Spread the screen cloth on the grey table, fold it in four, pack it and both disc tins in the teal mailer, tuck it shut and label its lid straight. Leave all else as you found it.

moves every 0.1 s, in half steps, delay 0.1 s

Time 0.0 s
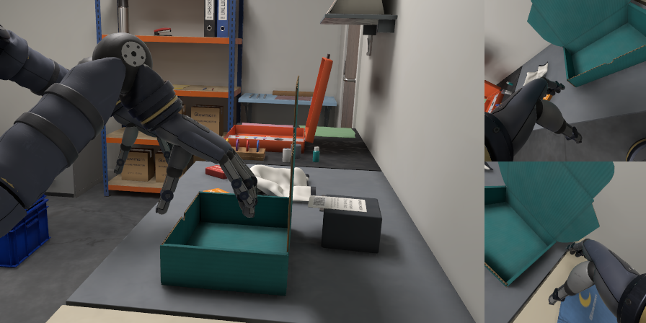C514 R485553409500600500599500513096t515488623i521606624m504606625r487607622l472604602e418549353 L448564496500600500401500486096t515512623i521394624m504394625r487393622l472396602e401540567

hold
R500494500 L500494500
R500480500e500482500 L500480500e500482500
R500464500e500464500 L500464500e500464500
R500458500e500458500 L498458500e500458500
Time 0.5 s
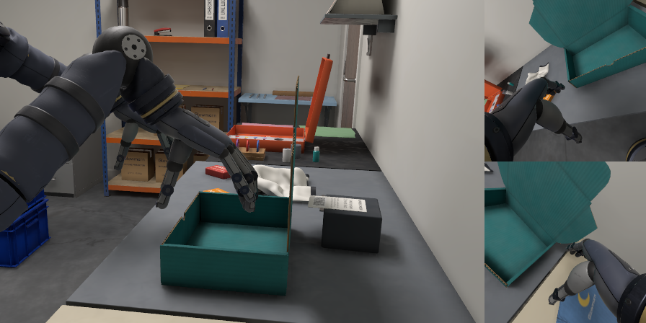C514 R485549409500600500599500513096t515488623i521606624m504606625r487607622l472604602e419545353 L448559496500600500401500486096t515512623i521394624m504394625r487393622l472396602e401536567

R498464500e498462498 L498464500e498462500
R500476500e496472499 L500476500e498472500
hold
hold
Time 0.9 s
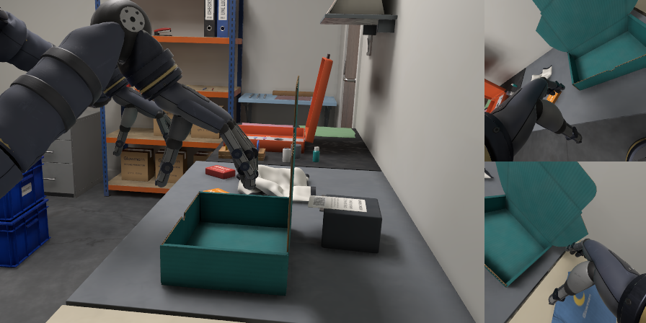C514 R485543409500600500599500513096t515488623i521606624m504606625r487607622l472604602e418539353 L448554496500600500401500486096t515512623i521394624m504394625r487393622l472396602e401530567

hold
hold
hold
R484506523500504500500t500506501i500494501m500493500r500493500l500495503 L530500496t500494501i500506501m500507500r500507500l500505503
R468516549500508500500t500512501i500488501m500488500r500488500l500491505 L561502491500502500500t500489501i500512501m500512500r500512500l500509505
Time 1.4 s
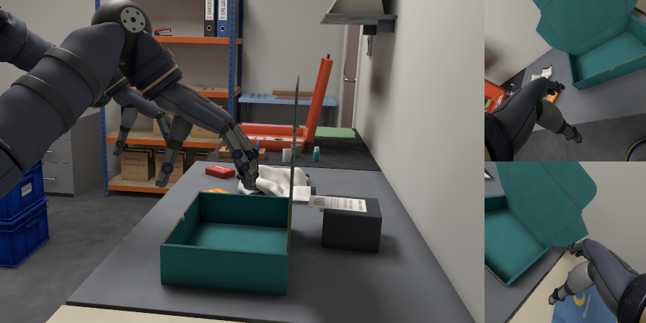C514 R485544409500600500599500513096t515488623i521605624m504606625r487606622l472604602e419540354 L448554496500600500401500486096t515512623i521395624m504394625r487393622l472396602e402530566

R458524567500512500500t500512501i500486501m500488500r500488500l501491504 L581506489500504500500t500488501i500514501m500512500r500512500l500509504
R451528576500514500500t500512500i500489500m500488500r500488500l501490504 L593506489t500487500i500511500m500512500r500512500l501510504
R448530581500512500500t500512500i500489500m500488500r500488500l500492503 L592504489500502498500t500488500i500511500m500512500r500512500l501508503
R450528579500512500500t500512500i500489500m500488500r500488500l500490502 L583504488500502498500t500488500i500511500m500512500r500512500l500510502e534490473
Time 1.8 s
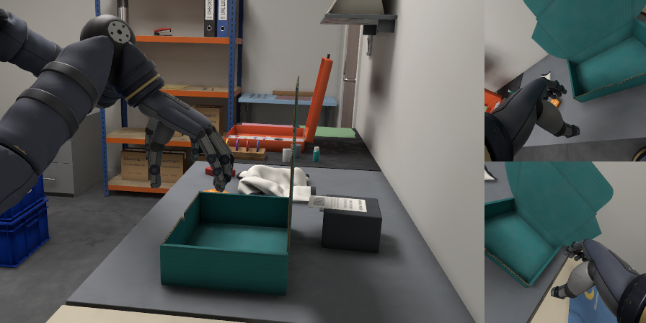C514 R475549425500600500600500504071t515504624i521589626m504590625r488590622l473592608e420547365 L467555493499600500401499488070t515496624i521411626m504410625r488410622l472408608e410529560

R451526574500512500500t500502500i500501500m500499500r500495500l500494501 L565502490500502498500t500496500i500501500m500501500r500506500l500506501
R456524567500512502500t500512499i500495499m500498499r500495500l500494500 L546502493500502498500t501483498i500507499m500504499r500505500l500506500
R465518553500510502500t500502500i500496500m500496500l500499500e514504540 L522502498t500497500i500504500m500505500r500504500
R476512537500506500500t500504500i500495500m500495500r500497500l500497500e532474506 Lt500498500m500505500r500503500l500503500
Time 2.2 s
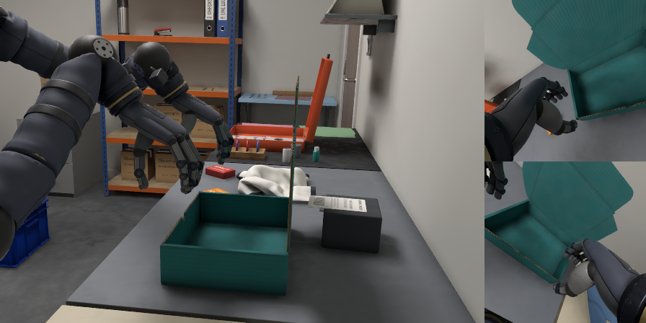C514 R466554439500600500600500495057t515512624i521584626m504584625r488582622l473583610e421551376 L480556491500600500401500490054t515486624i521418625m504416625r488419622l473416610e414528556

R489506518i500498500m500496500e527472493 L500498498t500496500i500503500m500501500
Rt501515498i500493499r500499500 Lt500501500i500501500m500501500
Rt500501500i500499500m500500501
R500500498t500497500m500499500 Li500499500
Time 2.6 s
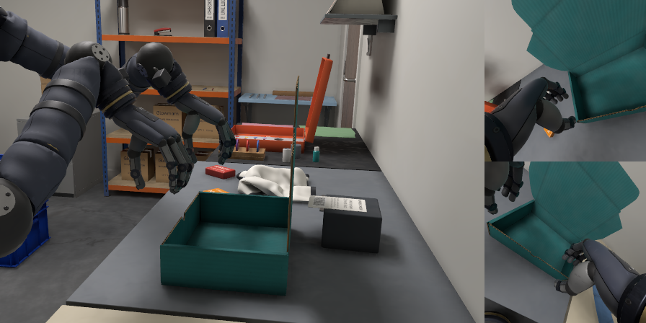C514 R463556444500600500600500493044t515519624i521577625m504579625r488579622l473581610e426547377 L480556491500600500401500490043t516480624i521423625m504421625r488421622l473419610e414528556

hold
B500500505
B501500513
B503500523
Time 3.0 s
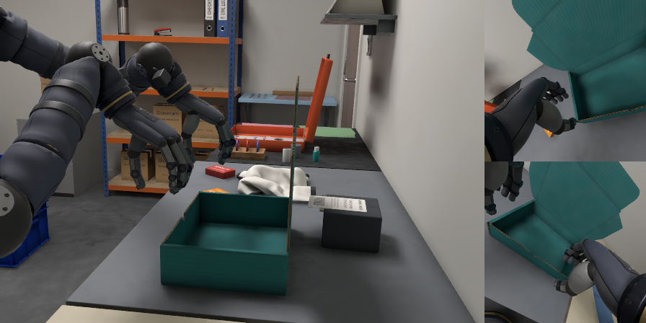C514 R463556445500600501600500493046t515516624i521577625m504578625r488579622l473581610e426548377 L480556492500600500401500490046t515484624i521423625m504422625r488421622l473419610e414528556

R501500504 L501500504 B504500532
R501500504498500500500 B504500540
L499500504 B504500548
B505500555
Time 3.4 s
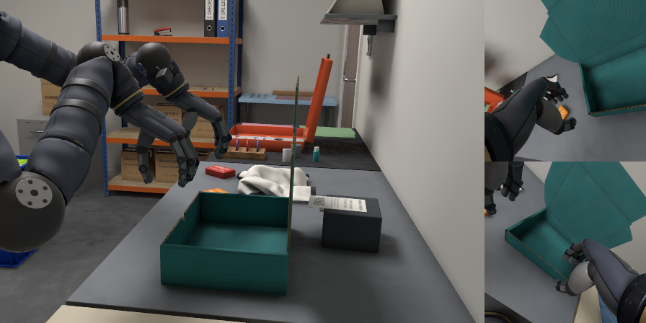C514 R465556458500600500600500504046t515516624i521577625m504578625r488578622l473581610e437547389 L477556507500600500402500479046t515484624i521422625m504422625r488421622l473419610e401528565

R498498502 B506500562
B507500567
B507501571
B507501575
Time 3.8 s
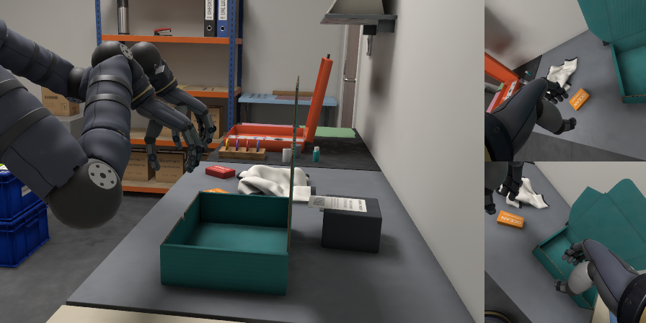C514 R464556482500600500597500524046t515516624i521577625m504578625r488578622l473581610e451547410 L466556532500600500408500460046t515484624i521422625m504422625r488421622l473419610e380528574

R498500500 B508501577
B508501579
B508501579
L498500500 B508501578
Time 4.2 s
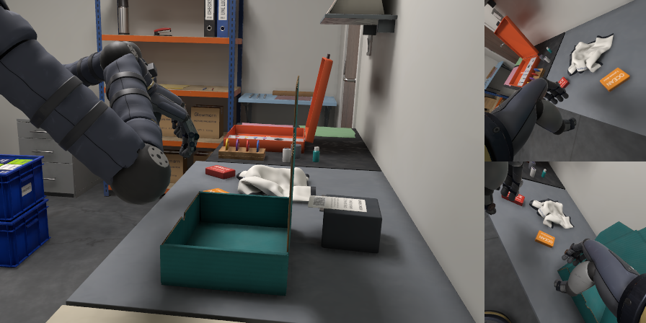C514 R457556510500600500589500546046t515516624i521577625m504578625r488578622l473581610e462547437 L447556560500600500421500439046t515484624i521422625m504422625r488421622l473419610e353528579

B508501576
B507501574
B507501570
B506501565
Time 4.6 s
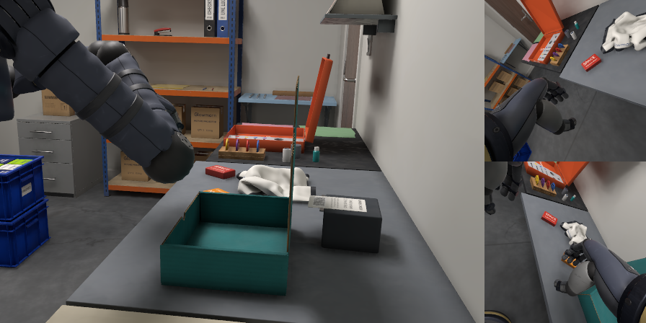C514 R443556536500600500575500566046t515516624i521577625m504578625r488578622l473581610e466547465 L422556581500600500437500422046t515484624i521422625m504422625r488421622l473419610e327528578

L502500500 B505501558
B505500552
B505500545
B504500537
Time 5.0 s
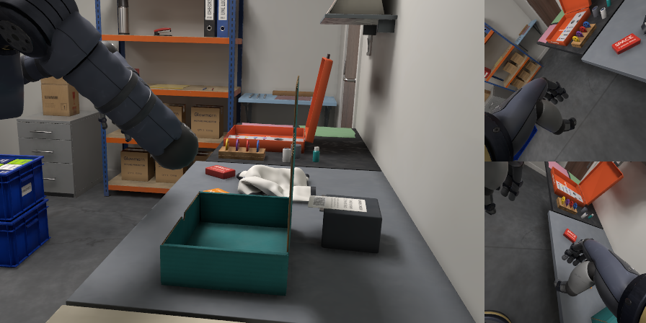C514 R430556552500600500563500578046t515516624i521577625m504578625r488578622l473581610e464547485 L401556593500600500452500412046t515484624i521422625m504422625r488421622l473419610e309528574

R502500500 L502500500 B503500528
B502500519
L502498498 B500500510
R503500495 L504498497 B502500503
